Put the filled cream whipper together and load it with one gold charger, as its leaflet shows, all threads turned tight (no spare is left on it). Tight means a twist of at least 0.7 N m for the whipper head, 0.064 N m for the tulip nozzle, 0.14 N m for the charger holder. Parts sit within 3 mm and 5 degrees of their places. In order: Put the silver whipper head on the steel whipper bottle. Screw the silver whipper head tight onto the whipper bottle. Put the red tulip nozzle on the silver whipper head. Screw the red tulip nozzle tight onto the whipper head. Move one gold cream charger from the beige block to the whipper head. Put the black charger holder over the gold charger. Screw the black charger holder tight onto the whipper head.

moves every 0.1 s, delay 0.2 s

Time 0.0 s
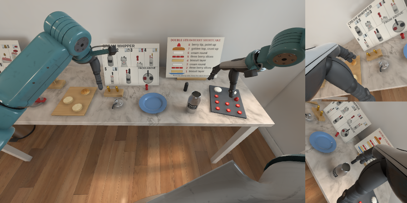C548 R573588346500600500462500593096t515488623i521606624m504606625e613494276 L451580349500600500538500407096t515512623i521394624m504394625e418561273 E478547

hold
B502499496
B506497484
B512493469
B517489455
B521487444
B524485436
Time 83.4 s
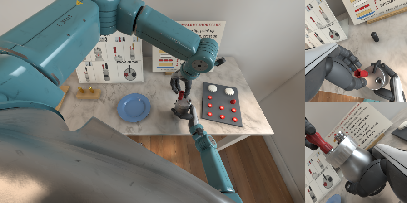C557 R534642330414503552552501586033t515521622i521573623m505564623e560612220 L535612328519595476555470422024t515472625i524432625m506434625e473535333 E530557

Li500504500m500505500
Lt500501500i500504500m500503500
L500501500500501500500i500504500m500500499
L500501500500509500500t500496499i500499500m500502499
L500500500500520500500t500489497i500501499m500504498
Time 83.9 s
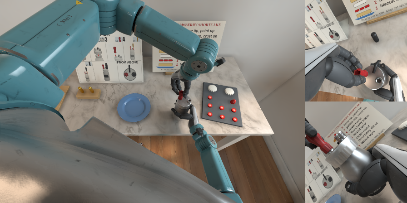C557 R534642330414504552552501586033t515521622i521573623m505564623e560612220 L535612328519595476555470422017t515469625i524438625m506438626e473535333 E530557

L501500500501535500500t501484496i499503499m500506498e490493502
L502500501501548500500t500486496i499505498
Rt503531492m500486494 L502500501501554500500t500488497m500507498e483493503
L502500500501555500500t500488496i499506498
L502500499501556500500
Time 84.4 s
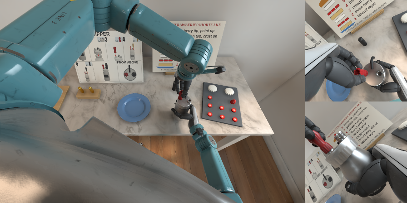C557 R534642330415504552552501586033t515521622i521573623m505564623e560612220 L536612328502596471502470404014t516467624i524438625m506438625e467532335 E530557

L502500499501556500500i499505499e484498502
L502500498501556500500
L501500498501555499500t500487496i499506499m500507497
L501500498500554499500t500485495i499507498m500508496e493503501
L500500498500554500500t500484495m500509496
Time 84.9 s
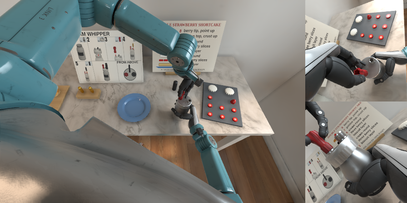C557 R534642330415503552552501586033t515521622i521573623m504564623e560612220 L536612328477596485419472449014t516467624i524438625m506438626e459532336 E530557

L500500498501554500500
L499500498502553500500
L499500498502554500500e509513500
L499500497501556500500
L498500498501556500500t500485495m500508497e517511498
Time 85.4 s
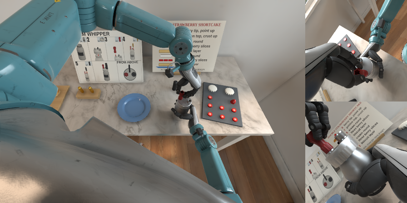C557 R534641330415503552552501586033t515521622i521573623m504564623e560613220 L536612328475596512412472539013t516467624i524438625m506439626e460537336 E530557

L498500498501556500500t500484495m500509497
L497500499501556500500t500485495m500508497
L497500499501556501500t500484495e522503495
L497501500502556501500t500483495m499509496
L497501501502556500500e520496495
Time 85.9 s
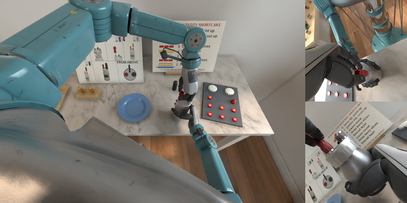C557 R533642330414503552552500586033t515521622i521573623m504564623e560612220 L536612328499596528488472595013t516467625i524438625m506439626e470542334 E530557

L497500501502556500500
L498500502502556500500
L499501502502545500500
L498500501502531501500
L498500501501517501500t496484494i499508497m500507497
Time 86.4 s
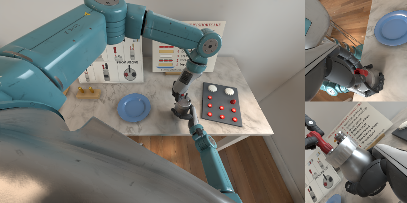C557 R533642330415503552552500585033t515521622i521573623m504564623e560612220 L536612328525595517574469560013t518466625i524438625m505440625e477541332 E530557

hold
hold
L500500500500501500500t494485495
hold
hold
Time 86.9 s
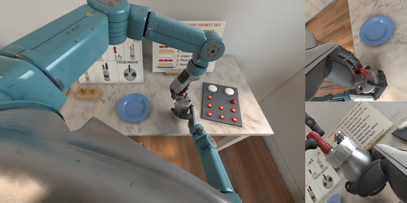C557 R533642330415504552552500585033t515521622i521573623m504564623e560612220 L535612328528595513585469543012t519466624i524437625m505440625e478541332 E530557

L499500501501507500500t493485495i499508498m501506497e501495500
L499500501501515500500
L499500500501518500500
L499500501501516500500
L499500501500510500500t492485494
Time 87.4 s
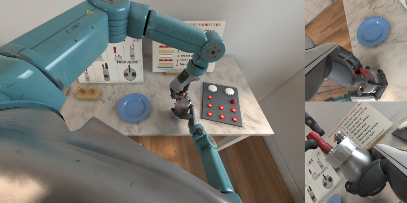C557 R533642330415504552552500585033t515521622i521573623m504564623e560612220 L535612328530595509590469530012t518466625i524437625m506440625e478540332 E530557

L500500501500504500500
L500500500
hold
Lt494489496i499506498m500504498
Lt498496499i500502499m500501499
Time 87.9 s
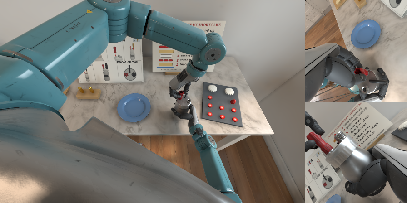C557 R533642330415504552552500585033t515521622i521573623m504564623e560612220 L535612328531595506593469519012t519466624i524437625m506441625e478539332 E530557

L500499500t500501500i500499500m500499500
Lt500501500i500499500m500498500
Lt499502500i500498500m500498500
Lt499502500i500498500m500498500
L499498501t499506500i500495500m500493500
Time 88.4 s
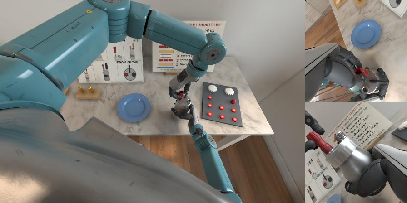C557 R533642330415504552552500585033t515521622i521573623m504564623e560612220 L535612328531595506593469519016t519468625i524436625m506439625e478539332 E530557

L499488501t498511500i500489500m500488500
L496479501500497500500t497515500i500485500m500484500
L485480504500486501500t498515500i500486500m500486500e486487504
L471487507499473502500t498510500i499493500e475491507
L459492511498462503500e460497509
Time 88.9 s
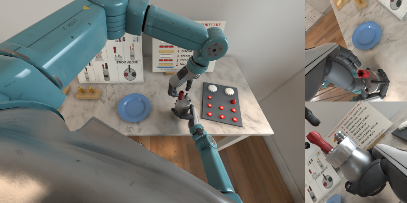C557 R534642330415503552552500586033t515521622i521573623m504564623e560612220 L534606328530595507592469522043t517481625i524422625m506424625e475535333 E530557

L452493513497455503500e450498508
L449494514496452503500e445499505
L448495515496451503500e443500501
Re500501500 L449497515496451502500e440502495
L449498516496451501500e439504490
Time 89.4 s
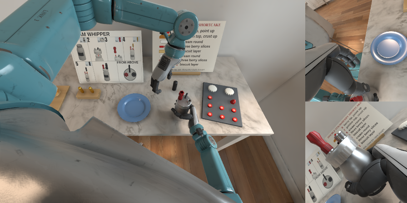C557 R534642330415503552552500586033t515521622i521573623m504564623e560613220 L510602335514597521551475582056t515489625i523418625m506418625e448534336 E530557

L448500516495451501500e439504484
L448501516495451500500e441504479
L448500516496452499500
L448500516496452499500
L447500517497451498500
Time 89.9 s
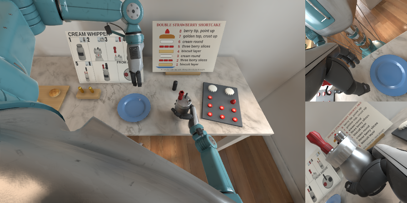C557 R534641330415503552552500586033t515521622i521573623m504564623e560613220 L481601343495599516465483592056t515489625i523418625m506418625e415536326 E530557

L447501517497451498500
L447501516498452497500
L447504516499452497500
L447514516499452496500
L447525516500452496500
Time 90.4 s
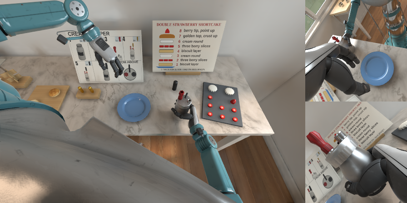C557 R534641330415503552552500586033t515521622i521573623m504564623e560612220 L452601351491600503405491529056t515489625i523418625m506418625e391540303 E530557

L448534515501453497500e483506463
L450538514501455497500e488506469
L452539514502457497500
L456538512502461498500
L471535508502474499500
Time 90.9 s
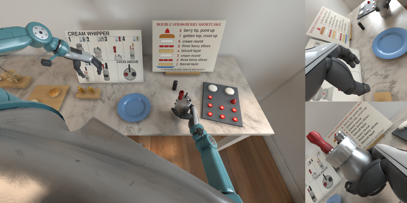C557 R534641330415504552552500586033t515521622i521573623m504564623e560612220 L425617359499600498417498445056t515489625i523418625m506418625e382543286 E530557

L488529504502488500500
L497517502501496501500
hold
hold
hold
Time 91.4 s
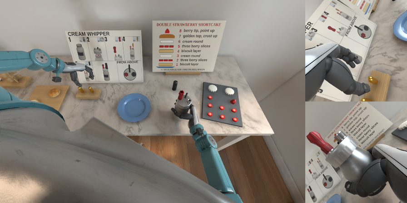C557 R533641330415503552552500586033t515521622i521573623m504564623e560612220 L414631362500600500440500420056t515489625i523418625m506418625e382543287 E530557

hold
hold
L501501500
hold
hold
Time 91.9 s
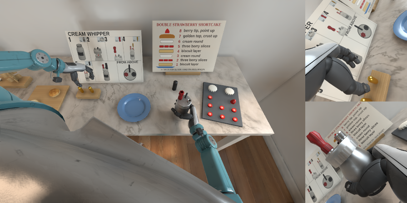C557 R534641330415503552552500586033t515521622i521573623m504564623e560612220 L414631362500600500440500420056t515489625i523418625m506418625e382543287 E530557

L500500500
hold
L500501500t500496500i500503500m500503500
L500506500t500494500i500505500m500505500
L500512500
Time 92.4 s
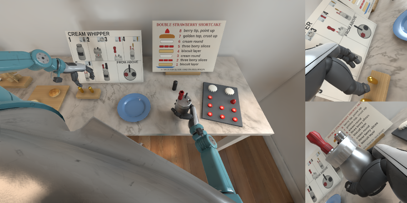C557 R534641330415503552552500586033t515521622i521573623m504564623e560612220 L415631362500600500439500420055t515488625i523418625m506419625e382543287 E530557

L499518500500500499500t500495500i500505500m500505500
L500522500t500496500i500505500m500505500
L500523501t500496500i500505500m500505500e508503517
L500521500t500495500i500505500m500505500e509501518
L499517500t500495499i500505500m500505500e507500514
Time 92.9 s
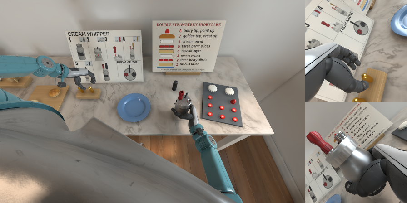C557 R534641330415504552552500586033t515521622i521573623m504564623e560612220 L415641362501600500439500421039t516481625i523426625m506427625e385545293 E530557

L499511500t500495499i500505500m500505500e506500511
L499506500t499495500i500505500m500505500
Li500505500m500505500
Lt500497500i500505500m500505500
Lt500495500i500505500m500505500
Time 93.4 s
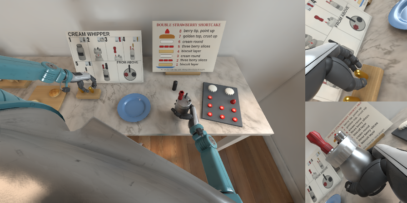C557 R534642330415503552552500586033t515521622i521573623m504564623e560612220 L414646362501600500439500421025t515474625i523434625m506434625e387545297 E530557

Lt500495500i500505500m500505500
Lt500496500i500505500m500505500
Lt500495500i500505500m500505500
Lt500499500i500505500m500505500
Lt500497499i500501499m500501499
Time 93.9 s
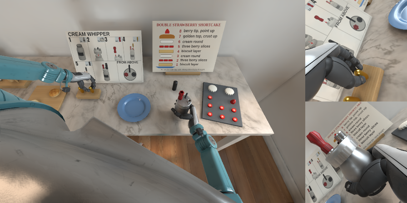C557 R534642330415503552552500586033t515521622i521573623m504564623e560612220 L414646362501600500439500421013t515469625i524441626m506441626e387545297 E530557

L500501500t501490497i499503498m500503498
Lt501484495i499505498m500505497
Lt501483495i499507498m500507497
hold
Li499508497m500508496
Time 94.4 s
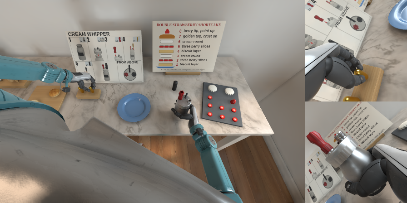C557 R534642330415503552552500586033t515521622i521573623m504564623e560612220 L414646362501600500439500420010t515467624i524442625m506442625e387545298 E530557

L499500500i498508497
hold
hold
hold
L501489500
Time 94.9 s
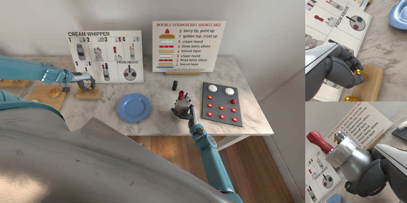C557 R534642330415503552552500586033t515521622i521573623m504564623e560612220 L414646362501600500439500421010t515467624i524442625m507442625e387545297 E530557

L502476500
L506466497
L514457496
L521449495
L525445494499500499500
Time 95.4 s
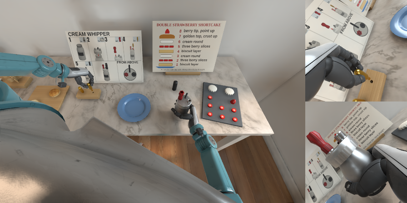C557 R534642330415503552552500586033t515521622i521573623m504564623e560612220 L418632361501600500439500421010t515467624i524442625m507442625e384540290 E530557

L527443494e494486480
L528443494
L527443493500499498500
L527444492
L533451491499500499500
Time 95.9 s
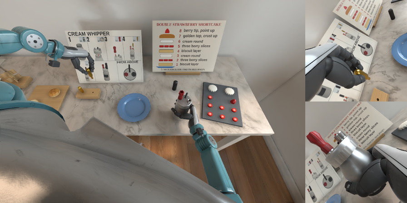C557 R533641330415503552552500586033t515521622i521573623m504564623e560612220 L432602357502600499440500420010t515467624i524442625m507442625e381531280 E530557

L542461489
L551476486499500499500
L558491484
L561499483
L561501482499500498500
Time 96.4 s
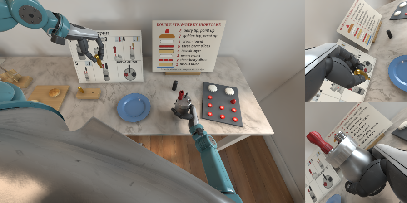C557 R533641330415503552552500586033t515521622i521573623m504564623e560613220 L456584350503600498440500420010t515467624i524442625m507442625e383531287 E530557

L561500482
L560500482
L561500483500500499500t502485495e544522553
L561500483
Rt501531492 L561499482500501499500
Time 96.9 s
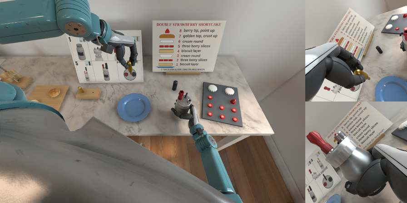C557 R534641330415504552552500586033t515521622i521573623m504564623e560613220 L489584340504600498440501420010t515467624i524442625m507442625e399543313 E530557

L561500482
L561500482500500499500
L561500482
L560502482500500499500e570506516
L559506482e566505508
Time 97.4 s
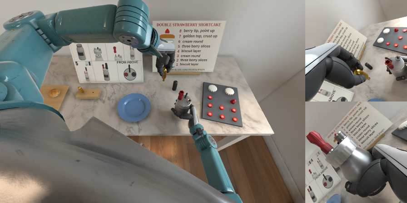C557 R533641330415504552552501586033t515521622i521573623m504564623e560612220 L521584331505600497440501420010t516467624i524442625m507442625e435552333 E530557

L549520485e551512501
L534538489e533521495
L518543494
L506536498
L501522500
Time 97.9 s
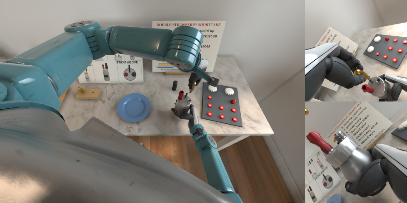C557 R533642330414503552552501586033t515521622i521573623m504564623e560612220 L544598324505600498440501420010t516467624i524442625m507442625e458559333 E530557

L500509500
hold
hold
L499501502499500500500
L500503502
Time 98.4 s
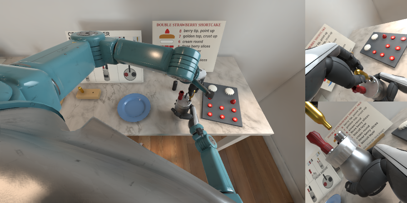C557 R534642330414504552552501586033t515521622i521573623m504564623e560612220 L544604324506600498440502420010t516467624i524442625m507442625e458562332 E530557

L501508501499500499500
L501512500
L500513500
L500510500
L500507500
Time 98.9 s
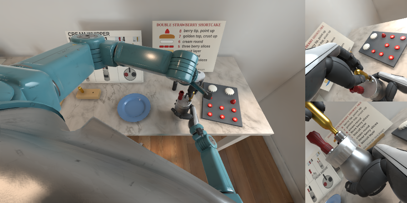C557 R534642330414504552552501586033t515521622i521573623m504564623e560612220 L545608324507600496440501420010t516467624i524442625m507442625e457565332 E530557

L500506500
hold
hold
hold
Lt501492498i499504499m499504499
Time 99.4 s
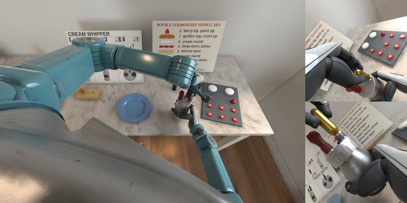C557 R534642330414503552552501586033t515521622i521573623m504564623e560612220 L545610324507600496440501420010t516467624i524442625m507442625e457566331 E530557

L499500500t499500500i500501500m500501500
Lt500501500i500499500m500499500
Lt500501500i500498500m500498500
Lt500501500i500497500m500497500
L500498501t500502500i500497500m500497500
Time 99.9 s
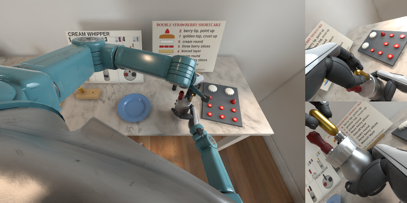C557 R534642330414503552552501586033t515521622i521573623m504564623e560612220 L545610324507600496440501420014t516469625i524440625m507441625e457566331 E530557

L500489501t500508500i500491500m500491500
L499479502500500501500t500513500i500487500m500486500
L495475511499498502500t500516500i500483500m500483500e498482506
L489478522498495502500t500518500i500482500m500482500
L479488537497490504500t500512500
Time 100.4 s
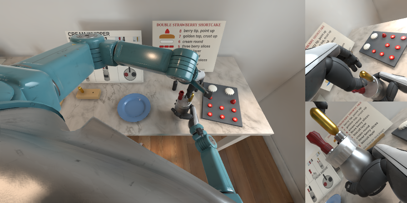C557 R534642330414503552552501586033t515521622i521573623m504564623e560612220 L544603326505600496440500420040t515481625i524426626m507426625e457562333 E530557

L474500549496487506500
L483515554496488505500
L495529553496490504500
L504538551497491504500e515508498
L509541550498492503500e523509497
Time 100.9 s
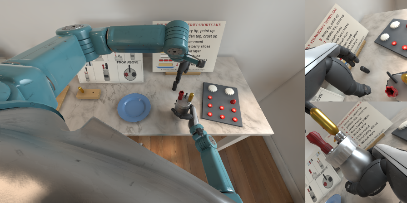C557 R534642330415504552552501586033t515521622i521573623m504564623e560612220 L535606351499599489458489410064t515493625i524414626m507414625e451560333 E530557

L510540547498493502500e530510496
L509539542499493502500
L506535528500496501500
L503529512501498501500
L501518503501499500500
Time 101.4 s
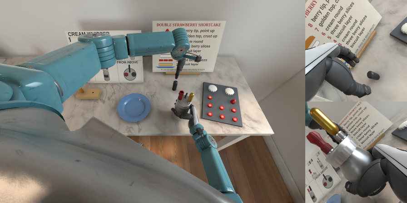C557 R533642330415504552552501586033t515521622i521573623m504564623e560612220 L539626373496599484470483406064t515493625i524414626m507414625e465565331 E530557

hold
Rt503531493
hold
L500501500t500498500i500502500m500503500
L500506500t500496500i500504500m500505500
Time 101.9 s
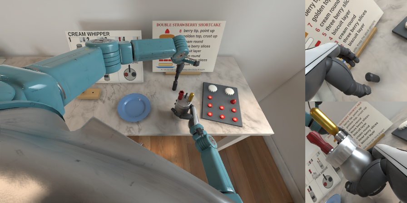C557 R534642330414504552552501586033t515520622i521573623m504564623e560612220 L539631374496599485471484406064t515493625i524414626m507414625e467567330 E530557

Rt503533492i499485498 L500513500i500504500m500505500
L500519500t500497500i500505500m500505500
L500522500t500497500i500505500m500505500
L500524500t500497500i500505500m500505500
L500522500t500496500i500505500m500505500
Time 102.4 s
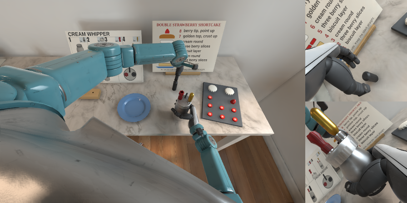C557 R534642330415503552552500586034t515520622i520574623m504564623e560612220 L539638374496599484471484406053t516489625i524420626m507421625e469570328 E530557

L500517500i500505500m500505500
L500512500t499496500i500505500m500505500
L500506500501501500500t499495500i500506500m500505500
Lt500495500i500506500m500505500
L499500500500500500500t500495500i500506500m500505500
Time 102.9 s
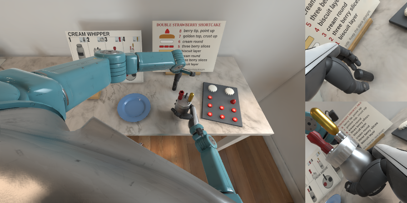C557 R534642330415503552552500586034t515520622i520574623m504564623e560612220 L539646374495599485470484406040t515483625i524428626m506429625e471573326 E530557

Lt500494500i500506500m500505500
Lt500494500i500506500m500505500
Lt500494500i500506500m500505500
Lt500494500i500506500m500505500
Lt500494500i500506500m500505500
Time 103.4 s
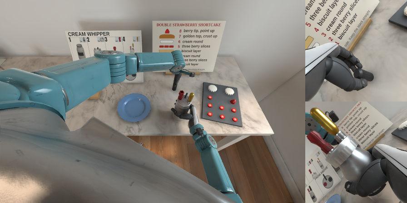C557 R534642330415503552552500586034t515520622i520574623m504564623e560612220 L539646374495599485470484406023t515475625i524437626m506437625e471573326 E530557

Lt500495499i500503499m500502499
Lt501488497i499505498m500504498
L500498500t502481494i498507497m499507496
Rt502532492i500484498 L500487500t502480494i498509497m499509496
L500473498500499500500t501480494i498511496m499510496e491486509
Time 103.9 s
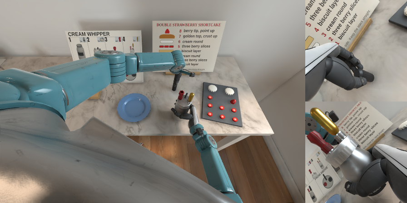C557 R534642330415503552552500586034t515520622i520574623m504564623e560612220 L539646374495599485470484406018t515472625i524439626m506438625e471573326 E530557

L498462491500497500500t501482494i498512496
L497456483499495500500
L495451477499493500500m500510496
L495447474499492500500
L494445472499491500500e490480508
